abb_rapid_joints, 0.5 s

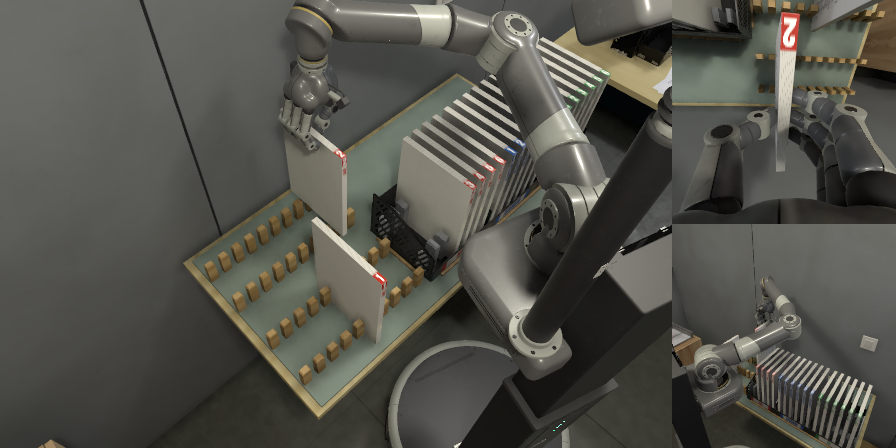R joints 18 80 102 91 -118 121 -72, 558 307 378, -3 7 -100, -30 95 8, 10, tips 0 -19 175, 30 15 178, 0 15 177, -30 15 178. Torso joints 976. Base. Camera -269 612 1261, 53 -23 -82, -42 -91 -2
MoveAbsJ [17.6,79.7,101.9,91.4,-118.0,120.8,-72.5], vmax, fine, tool0;
g_MoveTo 10.4;
Set_thumb [0.0,-18.5,175.3];
Set_index [30.3,15.2,177.8];
Set_middle [0.0,15.1,177.5];
Set_ring [-30.3,14.8,178.0];
Set_torso [975.8];
Set_base [0.0,0.0,0.0];

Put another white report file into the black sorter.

MoveAbsJ [26.0,73.0,110.6,97.9,-113.2,128.6,-74.9], vmax, fine, tool0;
g_MoveTo 0.0;
Set_thumb [0.0,3.0,165.4];
Set_index [30.3,4.3,173.4];
Set_middle [0.0,5.5,173.6];
Set_ring [-30.3,3.4,173.5];
Set_torso [977.3];
